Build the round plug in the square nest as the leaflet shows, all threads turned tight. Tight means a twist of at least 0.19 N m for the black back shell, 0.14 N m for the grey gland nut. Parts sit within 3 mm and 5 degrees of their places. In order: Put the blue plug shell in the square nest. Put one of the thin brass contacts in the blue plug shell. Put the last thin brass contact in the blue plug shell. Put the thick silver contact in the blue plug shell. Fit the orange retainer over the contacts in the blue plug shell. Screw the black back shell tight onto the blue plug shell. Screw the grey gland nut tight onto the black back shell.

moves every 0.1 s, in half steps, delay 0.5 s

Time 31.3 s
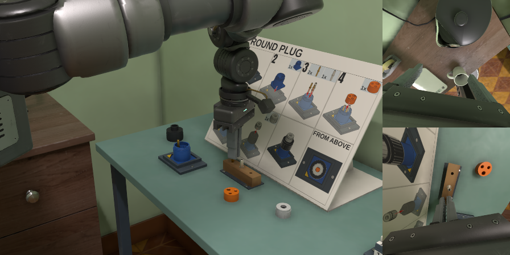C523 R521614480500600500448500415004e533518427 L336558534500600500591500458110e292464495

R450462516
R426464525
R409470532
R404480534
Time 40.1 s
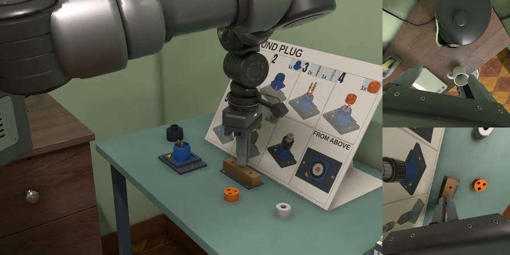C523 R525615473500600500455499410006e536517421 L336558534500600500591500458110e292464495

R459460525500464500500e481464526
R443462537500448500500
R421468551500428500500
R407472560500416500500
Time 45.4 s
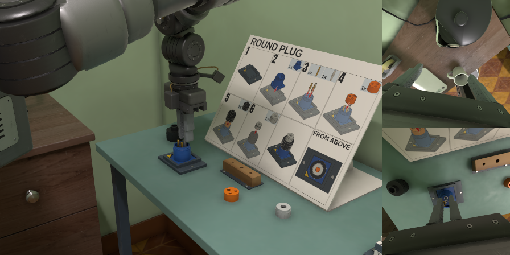C523 R493609494500600500556500417014e518510446 L336558534500600500591500458110e292465495

R562512388500422500500e573526393
R561524390500422500500e568540390
R556532400499428502500e555538398
R546536418500442500500e541542413
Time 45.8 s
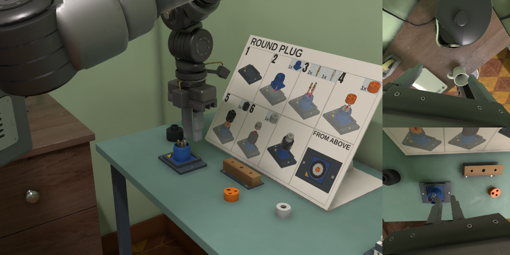C523 R499606485500600500574500432028e522506440 L336559535500600500591500458110e292464495

R534536438498456499500e527540438
R520528463498474499500
R511520481498486499500
R505512494
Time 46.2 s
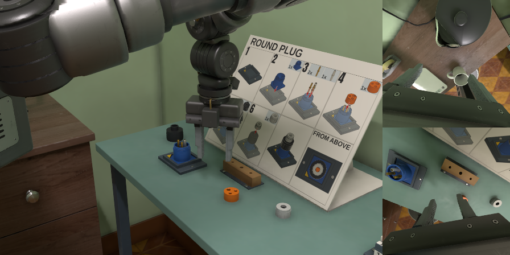C523 R510609463500600501598500478050e536509419 L336558534500600500591500458110e292465495

R501508498
hold
hold
hold
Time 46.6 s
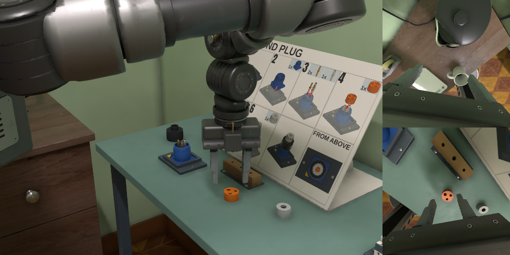C523 R517616452500600500600500506050e542517405 L336558534500600500591500458110e292464495

R499502502
R501508503
R502520501
R502528501
R500526500
R500518500
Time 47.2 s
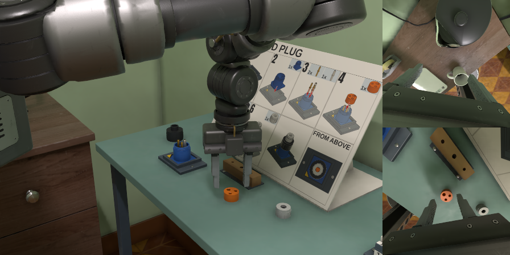C523 R517617452500600500600500506050e542518405 L336558534500600500591500458110e292464495

R500510500
hold
hold
R500498500502500501460
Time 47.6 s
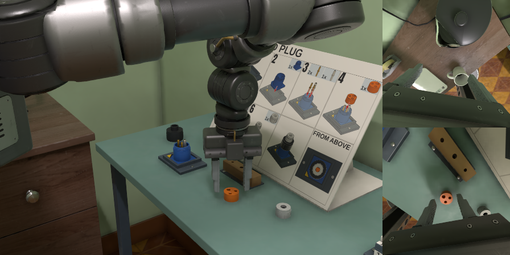C523 R517620452500600500600500506050e542520406 L336558534500600500591500458110e292464495

R500498500502500501460
R500500500500500500460
R500500500500500500465
hold
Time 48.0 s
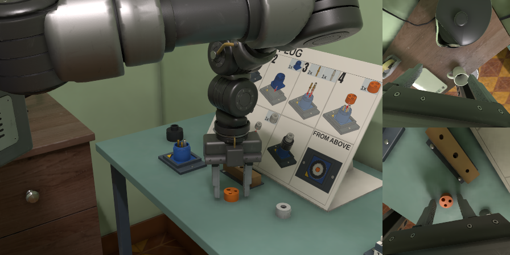C523 R517623452500600500600500506050e542521407 L336558534500600500591500458110e292464495

hold
hold
hold
R498498499
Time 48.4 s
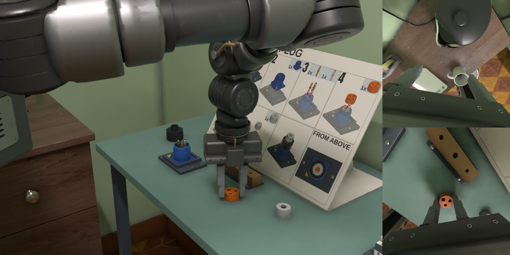C523 R517623452500600500600500506030e542521407 L336558534500600500591500458110e292464495

R498496499
R500490500
R499484502
R497472505500506500500
R491458514500516500500
R482448529500532500500
R471446542498548499500
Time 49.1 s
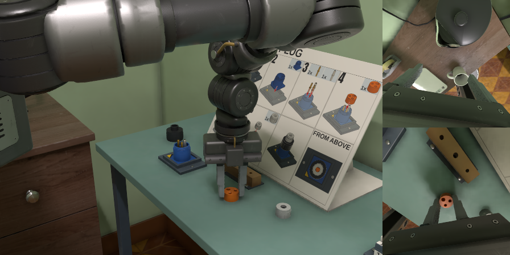C523 R517622452500600500600500506030e542521406 L336558534500600500591500458110e292464495

R461450559498568499500e476466560
R452458573500584500500e467470573
R444470584500596500500
R444484586500600500500
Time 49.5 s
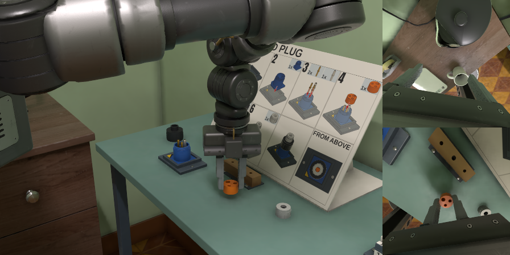C523 R516616454500600501600500499030e541517407 L336558534500600500591500458110e292464495

R443490588500602500500
R444494584500600500500e449500580
R448496577500592500500e445490574
R455498567500580500500e448490564
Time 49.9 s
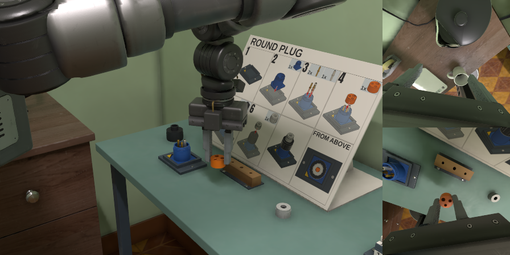C523 R509607464500600500591500459030e537512417 L336558534500600500591500458110e292464495

R467500551502560501500
R477506535502542501500
R489510519501524498500
R496510509
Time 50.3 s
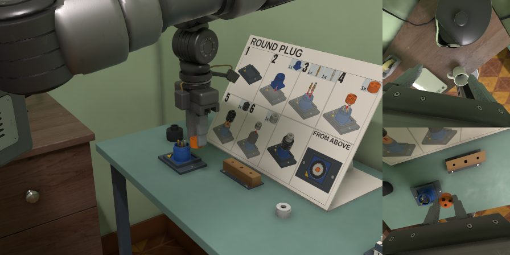C523 R498605481500600500545500410030e528512434 L336558534500600500591500458110e292464495

R499508502500502500500
hold
R501502498
hold
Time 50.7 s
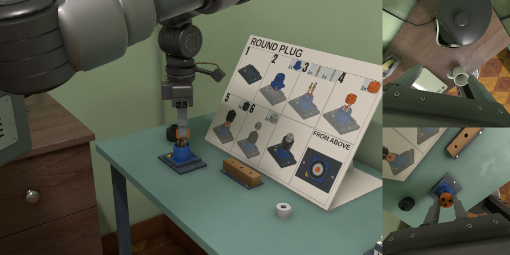C523 R491605492500600500502500400030e520512444 L336559535500600500591500458110e292464495

hold
hold
hold
hold
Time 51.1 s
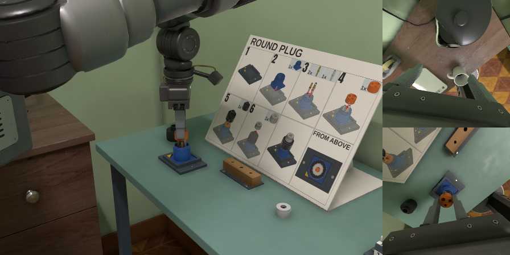C523 R490606494500600500497500400030e519513446 L336558534500600500591500458110e292464495

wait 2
R499502497500502500500
R499506497
R500510500
R500512500
R500512500
R500512500
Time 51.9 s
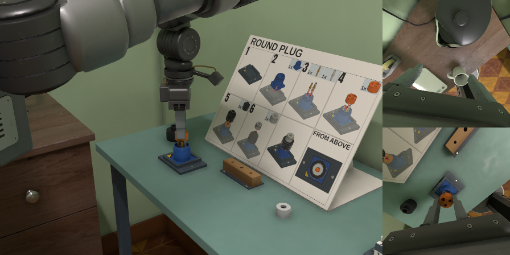C523 R491607493500600500497500400030e519514445 L336558534500600500591500458110e292464495

R500512500
R501512498
R501508498
R500504500
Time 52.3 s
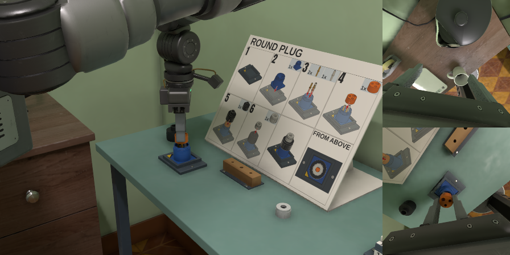C523 R490609493500600500497500400030e519515446 L336558534500600500591500458110e292464495

hold
hold
hold
R500502500
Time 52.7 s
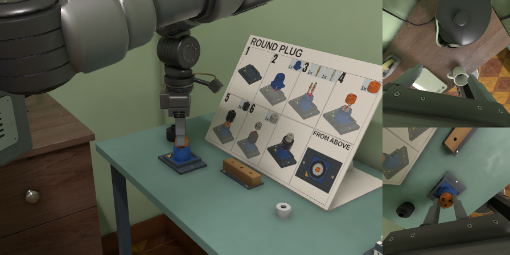C523 R491611493500600500497500400030e519516446 L336558534500600500591500458110e292464495

R500506500
hold
R500502500500500500512
hold
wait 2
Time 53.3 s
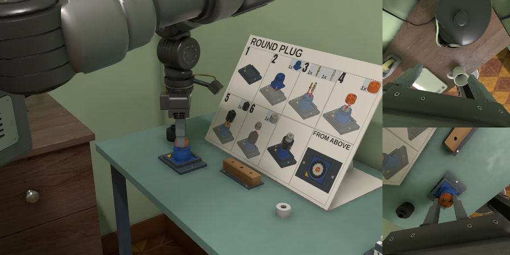C523 R490612493500600500496500400030e519517446 L336558534500600500591500458110e292464495

hold
hold
R500498500
R500496500
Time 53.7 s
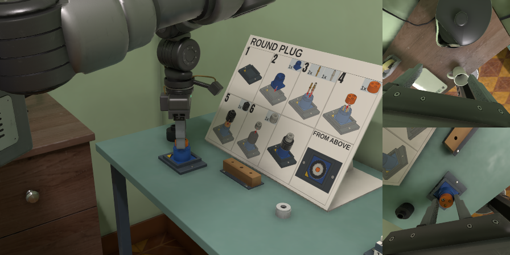C523 R490612493500600500496500400042e519517446 L336558534500600500591500458110e292464495

R500490500
R500486500
R499480502500496500500
R498478508500492500500
R497478525500480500500
R492482545500464500522
R485490573500444500500
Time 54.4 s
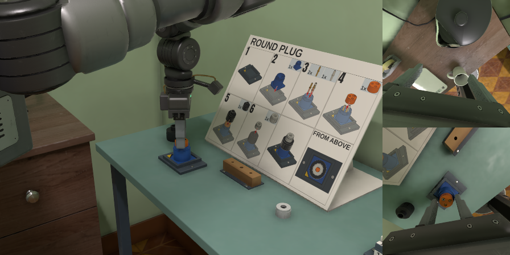C523 R490611493500600500497500400042e519517446 L336558534500600500591500458110e292464495

R482498593500428500500e422488562
R481506606500418500500
R481512606503416499500
R483520592502428501500
